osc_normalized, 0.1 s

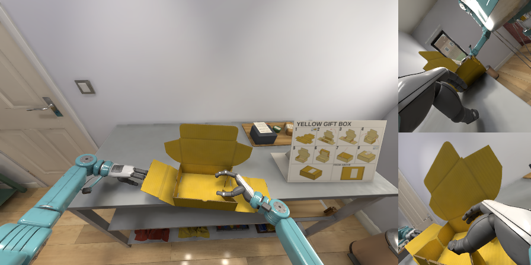R 418 -103 78, 8 99 -15, 99 -6 15, 60, tips 21 10 125, 21 85 125, 4 86 125. L 465 241 46, 4 -48 -87, 4 88 -48, 57, tips 15 -11 124, 21 -83 125, 4 -83 126. Base. Camera 128 -4 602, 77 -4 -63, -5 -100 0

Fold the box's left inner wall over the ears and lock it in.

[0.000, 0.000, 0.000, 0.000, 0.000, 0.000, -0.28, 0.000, 0.000, 0.000, 0.000, 0.000, 0.000, 0.000, 0.000, 0.000, 0.001, -0.053, 0.064, -0.035, 0.001, -0.027, -0.20, 0.000, 0.000, 0.000, 0.000, 0.000, 0.000, 0.000, 0.000, 0.000, 0.000, 0.000, 0.000]
